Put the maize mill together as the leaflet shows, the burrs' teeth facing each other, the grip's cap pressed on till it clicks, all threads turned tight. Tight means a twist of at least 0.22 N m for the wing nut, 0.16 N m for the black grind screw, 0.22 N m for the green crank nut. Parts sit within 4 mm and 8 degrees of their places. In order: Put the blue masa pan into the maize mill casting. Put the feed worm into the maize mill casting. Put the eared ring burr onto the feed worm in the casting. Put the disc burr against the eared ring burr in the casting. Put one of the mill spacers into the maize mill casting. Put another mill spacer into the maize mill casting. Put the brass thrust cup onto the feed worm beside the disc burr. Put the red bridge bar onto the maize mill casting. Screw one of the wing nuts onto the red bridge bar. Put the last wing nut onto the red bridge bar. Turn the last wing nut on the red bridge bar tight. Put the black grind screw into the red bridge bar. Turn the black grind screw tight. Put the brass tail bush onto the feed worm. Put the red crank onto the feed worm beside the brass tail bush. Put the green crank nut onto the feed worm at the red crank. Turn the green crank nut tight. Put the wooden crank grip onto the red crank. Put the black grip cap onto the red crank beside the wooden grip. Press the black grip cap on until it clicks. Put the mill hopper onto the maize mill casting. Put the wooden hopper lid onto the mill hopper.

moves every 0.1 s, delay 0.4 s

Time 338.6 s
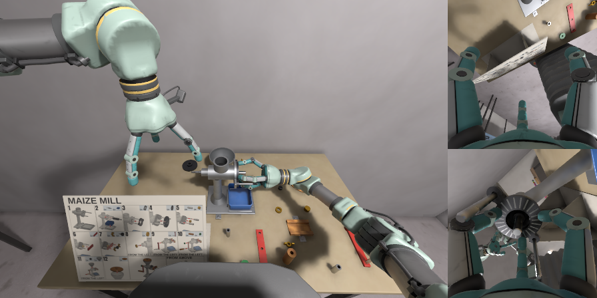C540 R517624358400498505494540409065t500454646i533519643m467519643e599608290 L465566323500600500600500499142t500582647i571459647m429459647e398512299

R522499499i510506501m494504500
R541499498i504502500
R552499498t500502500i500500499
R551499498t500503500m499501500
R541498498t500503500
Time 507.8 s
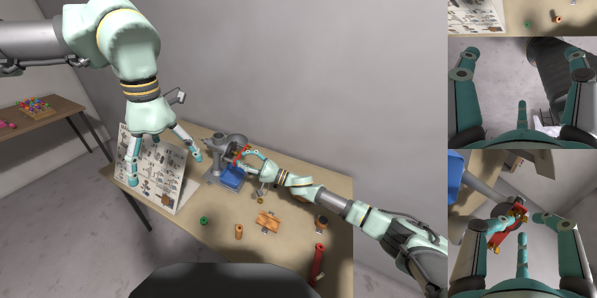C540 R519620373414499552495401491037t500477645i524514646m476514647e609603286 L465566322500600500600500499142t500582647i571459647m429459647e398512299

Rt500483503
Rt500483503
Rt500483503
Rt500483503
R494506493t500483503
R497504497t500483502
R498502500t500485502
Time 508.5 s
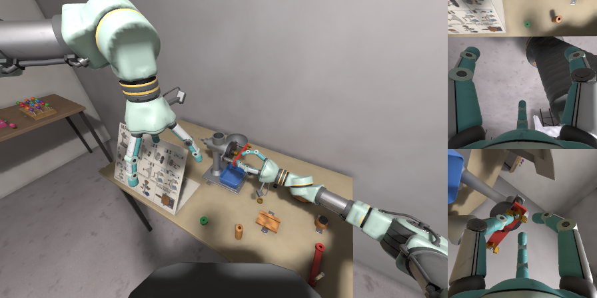C540 R519619373415499552495401490039t500474646i524514646m476514647e609603286 L465566322500600500600500499142t500582647i571459647m429459647e398512299

R501497504t500496500
R505496505t500511499
R508498502t500514498
R513498497t500512498
R517498492
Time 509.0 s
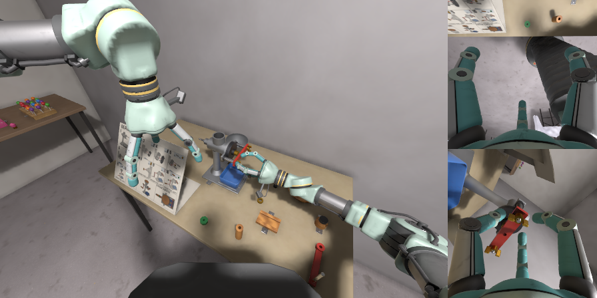C540 R519621373414500551495400492049t500458649i524514646m476514647e609603287 L465566322500600500600500499142t500582647i571459647m429459647e398512299

R519498488
R519498487
R514498490
hold
R502499497
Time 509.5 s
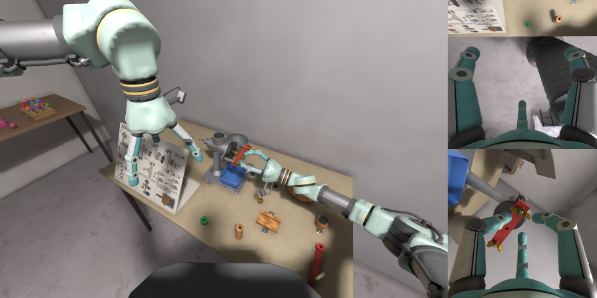C540 R523620374414500551495400493040t500471647i524514646m476514647e611601286 L465566323500600500600500499142t500582647i571459647m429459647e398512299

hold
hold
hold
R506500495500500495500t500498500i503501500m497502500
R513502492500500490500
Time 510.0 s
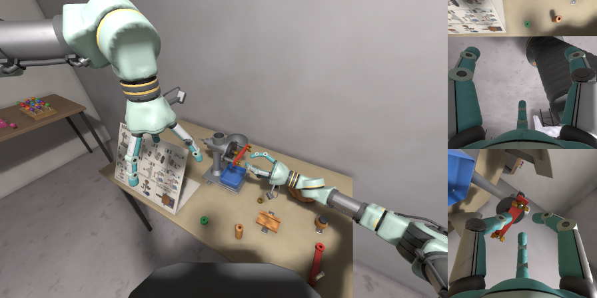C540 R528620371414500551496400493040t500471647i524514646m476514647e615600283 L465566323500600500600500499142t500582647i571459647m429459647e398512300

R522504487500499484500t500498500
R527507484500499480500
R531508482501498477500
R532508482501497476500
R532508482500496476500
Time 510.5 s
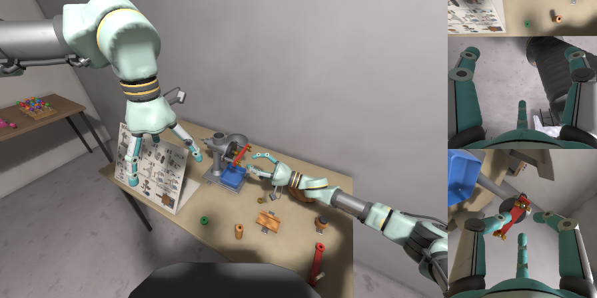C540 R531621369414506551489401493044t500470647i526515646m473515647e617598282 L465566323500600500600500499142t500582647i571459647m429459647e399512300

R531508482500496476500
R531508482499495477500
R531508481499494477500
R531508482498494477500
R531509481498493477500
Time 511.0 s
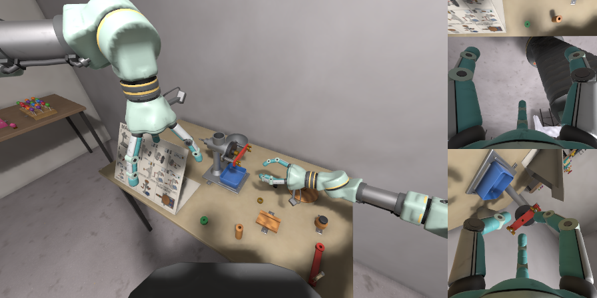C540 R544626362419533548458410491046t500469647i527515646m473516647e627580280 L465566323500600500600500499142t500582647i571459647m429459647e398512300

R531509482498493477500
R531509482498492477500
R531509482497491477500e494461507
R531508482497491477500e493468507
R531509482496490478500e494475505
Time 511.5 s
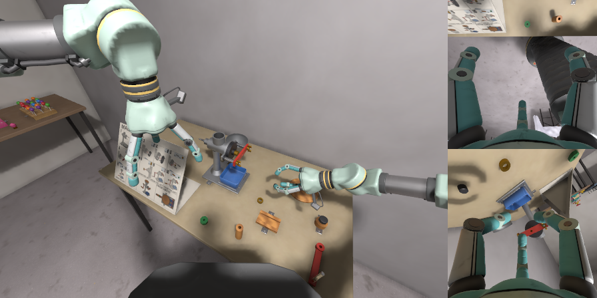C540 R557631354431559541431428487046t500469647i527515646m473516647e632560281 L465566323500600500600500499142t500582647i571459647m429459647e398512300

R531509482496490478500e495481504
R531509482495489479500e496487503
R530509482495489479500e498492501
R530509482494489479500e498496502
R530509483494489479500e498499503
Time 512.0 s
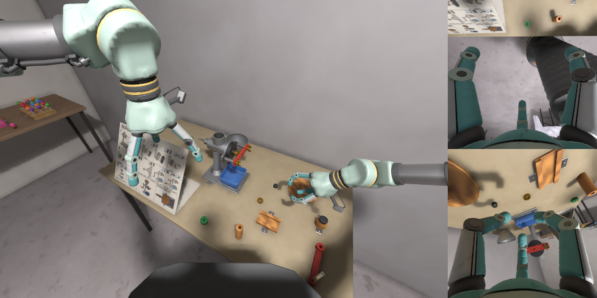C540 R571636347449580530414453479046t500469647i527515646m473516647e630544282 L465566323500600500600500499142t500582647i571459647m429459647e398512300

R530509483493488480500e496500506
R530510483493488480500e495499507
R530510482492488481500e494502509
R529509483492488481500e495503508
R525508485492490484500e496505507
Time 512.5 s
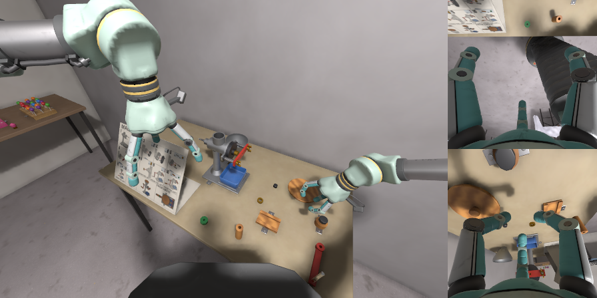C540 R585641339472595516408478468046t500469647i527515646m473516647e630540282 L465566323500600500600500499142t500582647i571459647m429459647e398512300

R519505488494492488500e497507506
R511503492496495493500e498505504
hold
hold
hold
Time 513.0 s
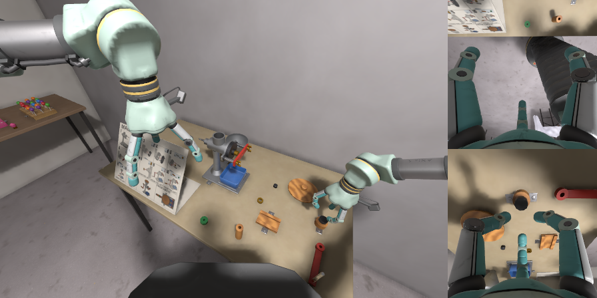C540 R598645332496600502411497454046t500469647i527515646m473516647e629541284 L465566323500600500600500499142t500582647i571459647m429459647e398512300

hold
hold
hold
R498498499
hold
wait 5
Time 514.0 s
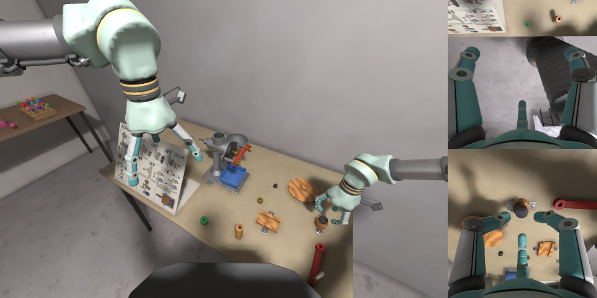C540 R600646331500600500413500451046t500469647i527515646m473516647e628542284 L465566323500600500600500499142t500582647i571459647m429459647e398512300

R499510500e498511505
R499521500e498523507
R499531500e499531506
R499531500e499532505
R499526500501500499500e498526505
R499518499e497518503
R499509499e498510502
hold
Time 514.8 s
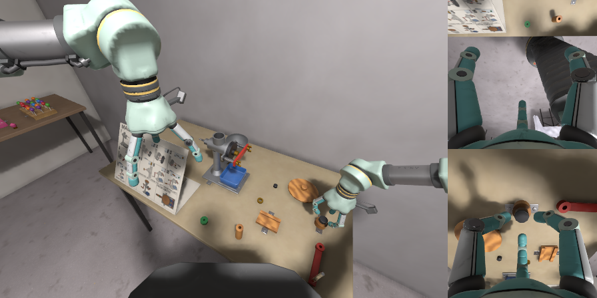C540 R600654331500600499413500451046t500469647i527515646m473516647e628547285 L465566323500600500600500499142t500582647i571459647m429459647e398512300

hold
R500499499
hold
hold
Rt500509500i493496500m508495500
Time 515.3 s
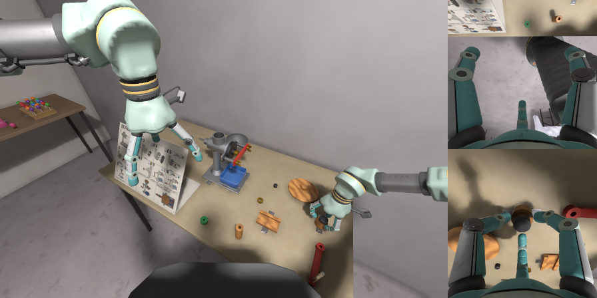C540 R600660332501600500413501451046t500469647i527515646m473516647e628554286 L465566323500600500600500499142t500582647i571459647m429459647e398512300

Rt500512500i490495500m511494500
Rt500511500i490495500m511494500
Rt500504499i495497499m506497498
Rt500510495i487492493m514492492
Rt500517491i479488487m522488486
Rt500517491i478488487m521488487
Rt500519490i476487485m523487485
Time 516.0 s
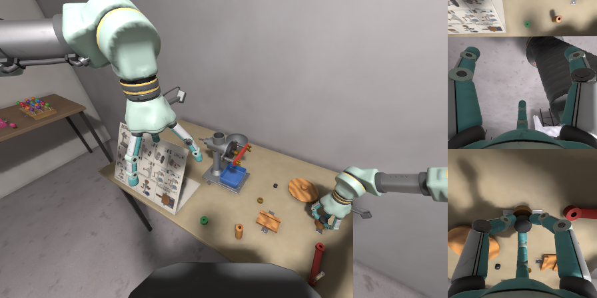C540 R600660332501600500413501451028t500479647i520511647m481511648e628554286 L465566323500600500600500499142t500582647i571459647m429459647e398512300

Rt500520490i474486484m525485484
Rt500521489i473485483m526485483
Ri473485482
hold
R499496499
R498484499e505498494
R497470500501499502500e510497487
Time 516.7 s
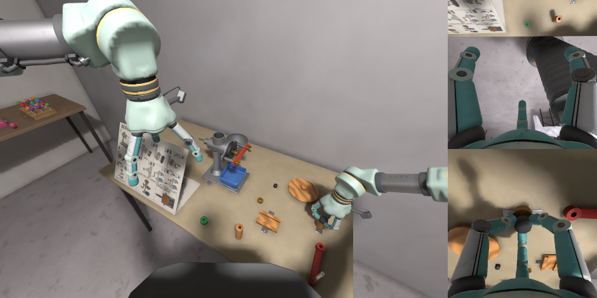C540 R600660332501600500413501451024t500481646i518510646m483510646e628554286 L465566323500600500600500499142t500582647i571459647m429459647e398512300

R491462505504496506500e513498482
R483463510507492510500e511498483
R477472515509489514500
R474480517511487515500
R473485519512487516500
R473487519514487516500
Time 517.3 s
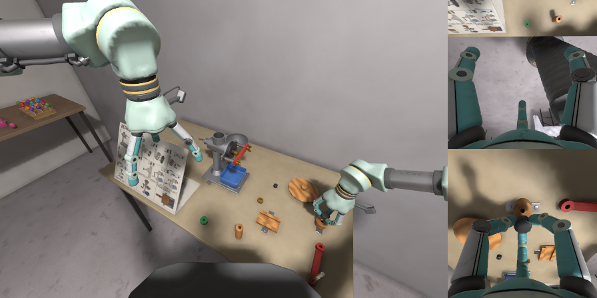C540 R599651333497600503414499449024t500481646i518510646m482510646e631553282 L465566323500600500600500499142t500582647i571459647m429459647e398512299

R473487519514487516500
R474488518515487515500
R473488518516487515500
R473488518517488514500
R473488518517489514500
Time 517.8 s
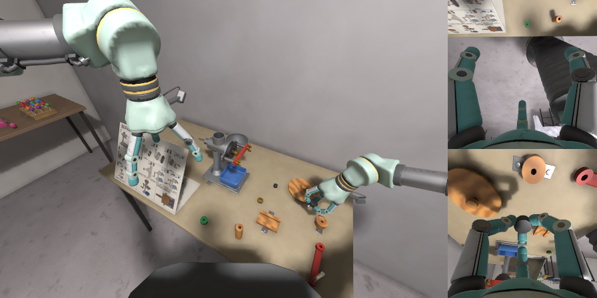C540 R587643341473595516427491433024t500481646i518510646m482510646e634555277 L465566323500600500600500499142t500582647i571459647m429459647e398512300

R473488519517489514500
R472489518518490514500
R472489519519490513500
R472489518519491512500
R472488518520491512500
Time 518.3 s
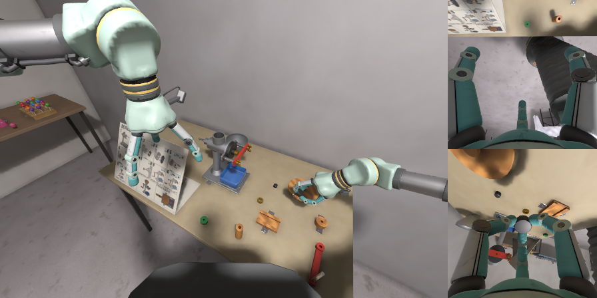C540 R576639350450581530442494419024t500481646i518510646m482510646e635560275 L465566323500600500600500499142t500582647i571459647m429459647e398512300

R472489518520492512500
R472489519521492512500
R472489519521493512500
R472489519521494512500
R472489518521495511500
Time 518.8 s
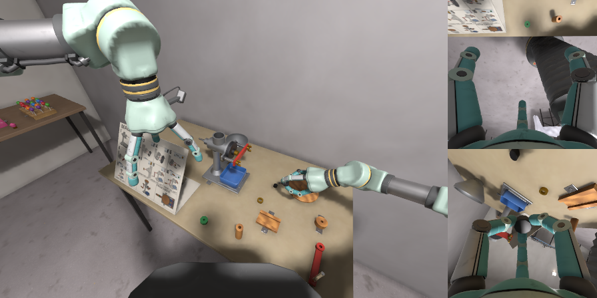C540 R563634358432561541454508411024t500481646i518510646m482510646e633570276 L465566323500600500600500499142t500582647i571459647m429459647e398512300

R471489518522495511500
R471489519522496511500
R471489519523497511500
R469489520522498511500
R467490521521499510500
